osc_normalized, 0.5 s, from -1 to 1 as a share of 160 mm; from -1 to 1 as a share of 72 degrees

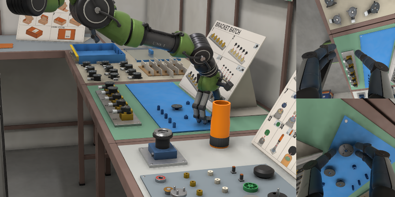R 570 -127 824, 0 0 -100, -82 -57 0, 46, tips 0 -32 146, 12 31 147, -12 31 147. L 332 401 991, 0 0 -100, 95 -32 0, 46, tips 0 32 145, 12 -31 147, -12 -32 147. Base. Camera 13 -1514 1311, 24 93 -28, 97 -25 2

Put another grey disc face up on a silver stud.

[0.000, 0.000, 0.000, 0.000, 0.000, 0.000, 0.50, 0.000, 0.052, 0.000, 0.000, -0.049, 0.000, 0.000, -0.051, 0.000, 0.000, 0.000, 0.000, 0.000, 0.000, 0.000, 0.26, 0.000, 0.000, 0.000, 0.000, 0.000, 0.000, 0.000, 0.000, 0.000, 0.000, 0.000, 0.000]
